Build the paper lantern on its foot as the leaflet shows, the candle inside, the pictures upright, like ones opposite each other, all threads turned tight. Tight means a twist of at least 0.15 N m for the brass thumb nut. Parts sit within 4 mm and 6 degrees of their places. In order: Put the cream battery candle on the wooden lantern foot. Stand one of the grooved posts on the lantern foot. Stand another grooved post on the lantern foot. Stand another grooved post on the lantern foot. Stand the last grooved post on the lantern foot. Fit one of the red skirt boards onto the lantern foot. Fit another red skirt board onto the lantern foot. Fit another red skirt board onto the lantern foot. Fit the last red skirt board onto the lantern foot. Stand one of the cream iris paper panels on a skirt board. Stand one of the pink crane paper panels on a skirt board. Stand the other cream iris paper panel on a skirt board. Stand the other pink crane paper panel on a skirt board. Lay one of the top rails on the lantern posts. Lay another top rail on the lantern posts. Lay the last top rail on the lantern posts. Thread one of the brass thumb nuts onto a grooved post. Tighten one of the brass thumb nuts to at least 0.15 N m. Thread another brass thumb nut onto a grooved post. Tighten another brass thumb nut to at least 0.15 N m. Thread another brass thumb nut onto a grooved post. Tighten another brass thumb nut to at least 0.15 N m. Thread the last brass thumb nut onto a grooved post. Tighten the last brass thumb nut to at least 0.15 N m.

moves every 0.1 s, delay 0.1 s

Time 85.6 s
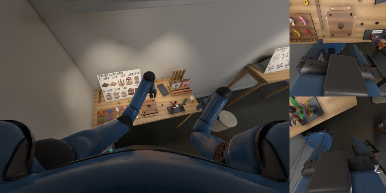C558 R620681335500600500600500500094e574647274 L507673359500600500600500500094e470638292

hold
B501497502
B504490508
L501500500 B508480516
B512470524
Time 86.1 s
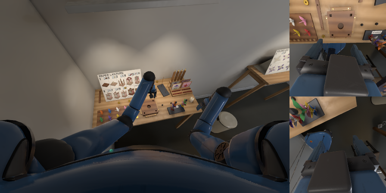C557 R621681335501600500600499500094e576647275 L507672359500600500600500500094e472638292

B516461530
B519454536
B522448541
B524444545
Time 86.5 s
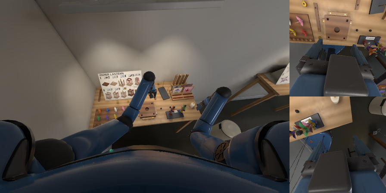C557 R620681335500600500600500500094e574647274 L507673359500600500600500500094e470638292

B525441548
B526440549
B526441548
B525443546
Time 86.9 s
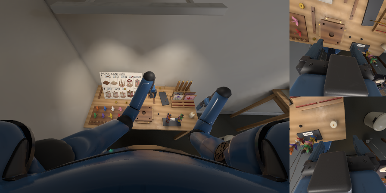C557 R620681335500600500600500500094e574647274 L507673359500600500600500500094e470638292

B522447543
B520452538
B517459533
B513467527
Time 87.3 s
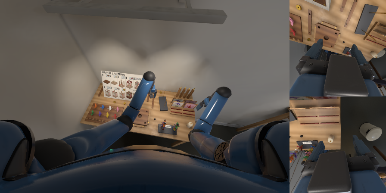C558 R619682335500600500600500500094e573647273 L506673358500600500600500500094e469638291

B509476519
B505486511
hold
R497497498
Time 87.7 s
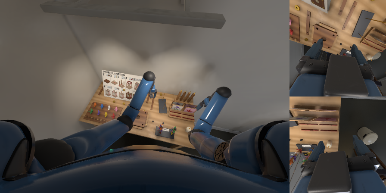C558 R619682335500600500600500500094e573647273 L506673358500600500600500500094e469638291

hold
hold
hold
hold
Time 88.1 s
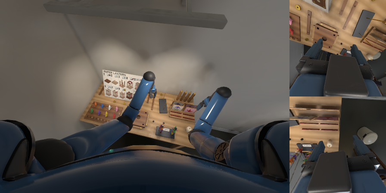C557 R620681335500600500600500500094e575647274 L507673359500600500600500500094e471638292

R496506494500499500460 L490501494502500499500
R489511485 L477501487504500498500
R482516475500498500500 L472501484505500498500
R477520469 L471501483505500498500
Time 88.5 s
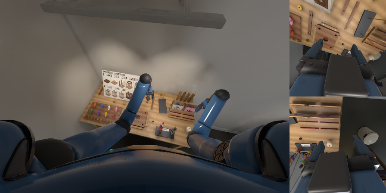C558 R615686329500600500600500502087e569650267 L499673354502600505600498500094e464643284

R476525467500498500500 L467503481505500498500
R477527466500497500500 L463504480505500499500
R477527466500497500500 L460504478504500500500
R477526467500497500500 L457504476503500500500
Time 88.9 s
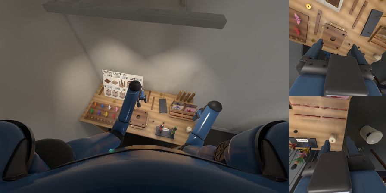C558 R605698314500600500600500506054e558654251 L483675345504599512600496500094e455650270

R480526473500498500500 L454504474503500501500
R485525480 L453504473503500501500
R492520489500499500500 L453504474502499502500
R498515496 L454504475501499503500
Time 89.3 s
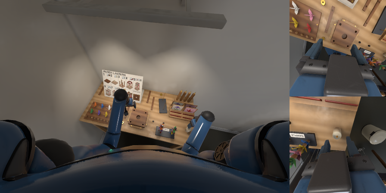C557 R599708305500600500600500508054e551654242 L463676334504598517600496500094e448654254

R500510500 L454505475500500503500
R501506501 L454505475500500503500
R500503500 L453504474499500504500
L452504474498499504500
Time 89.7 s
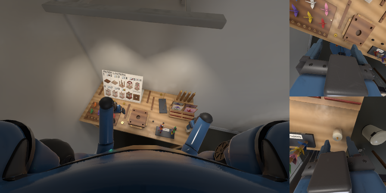C558 R598711305500600500600500508054e550654241 L442678322500599517600500500094e446654240

L452505474498499504500
R500500500 L452505474497500504500
L452504474497500503500
L452504475497499503500
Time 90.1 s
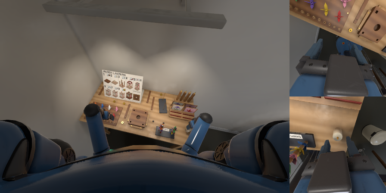C558 R599712305500600500600500508054e550654241 L421680311496599514600504500094e451653234

L454504476496499503500
L458504477496500502500
L467503482
L478502488498500502500
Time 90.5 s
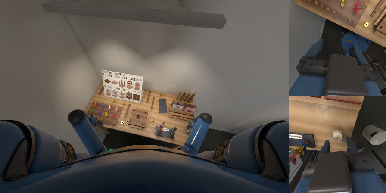C558 R599712305500600500600500508054e550654241 L404681301494599510600506500094e453653237

L488501495
hold
hold
L500500500
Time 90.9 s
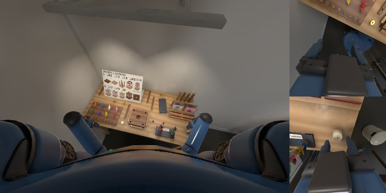C558 R599712305500600500600500508054e550654241 L401682299493599509600507500094e453653238

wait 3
L499500499
hold
L500500500
hold
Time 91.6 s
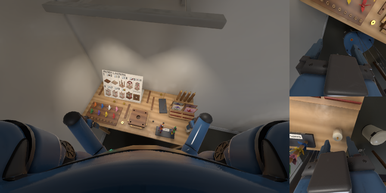C558 R599712305500600500600500508054e550654241 L401682299492599509600508500094e453653238

R499499500
R499504500
R499513500
R500520500
R500523500
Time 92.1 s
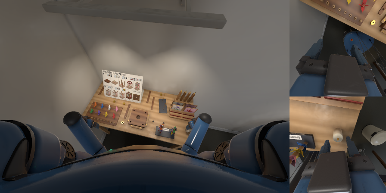C558 R598715305500600500600500508054e550654241 L401682299492599509600508500094e453653238

R500521500
R500516500
R500509500500500500500
hold
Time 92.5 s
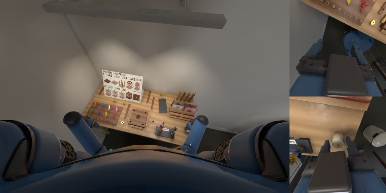C558 R598724305500600500600500508054e551654242 L401682299492599509600508500094e453653238

hold
R500500500500500500460
R500500500500500500460
R500500500500500500460
hold
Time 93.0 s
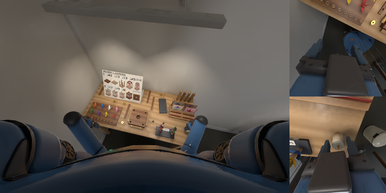C558 R598724305500600500600500508054e551654242 L401682299492599509600508500094e453653238

hold
R500499500500500500460
hold
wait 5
R497490501
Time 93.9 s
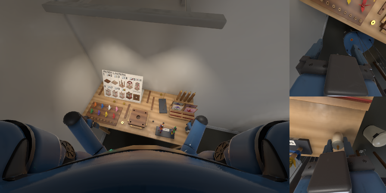C558 R598724305500600500600500508037e551654242 L401682299492599509600508500094e453653238

R492480504
R477479512
R463482519
R455485523
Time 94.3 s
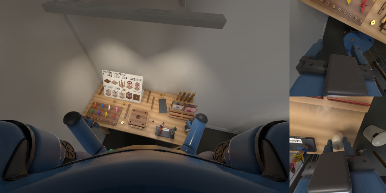C558 R591717309500600500600500508037e550654240 L401682299492599509600508500094e453653238

R453488524
R452491524
R451494523
R450496522
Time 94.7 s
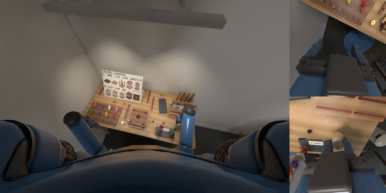C558 R570712319501600500600499508037e553654242 L401682299492599508600508500094e453653238

R449497520
R448497518
R447496516
R447496513
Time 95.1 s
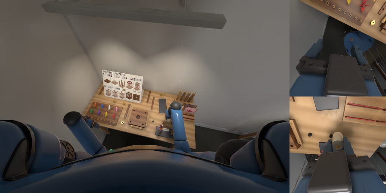C558 R548710327501600500600499508037e553654249 L401682299492599508600508500094e453653238

R447497512
R446497510
R445496508
R445496506
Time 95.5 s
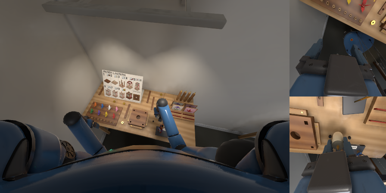C558 R524709332501600500600499508037e549653258 L401682299492599508600508500094e453653238

R445497504
R445497503
R446497502
R450499501
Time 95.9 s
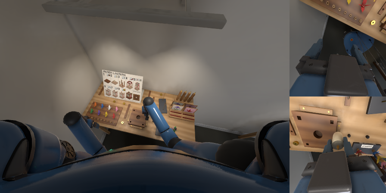C558 R500708334500600500600500508037e540651266 L401682299492599508600508500094e453653238

R456503500
R471508500
R487512500
R497512500
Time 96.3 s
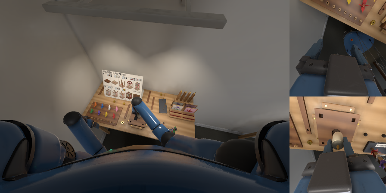C558 R484710334500600500600500508037e534648271 L401682299492599508600508500094e453653238

R500507500
R500503500
R500502500
hold
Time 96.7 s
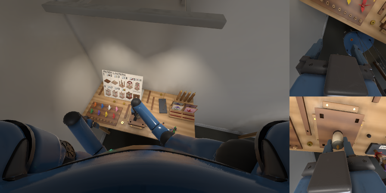C558 R484713334500600500600500508037e533648271 L401682299492599509600508500094e453653238

hold
hold
hold
R501502500
R500504500
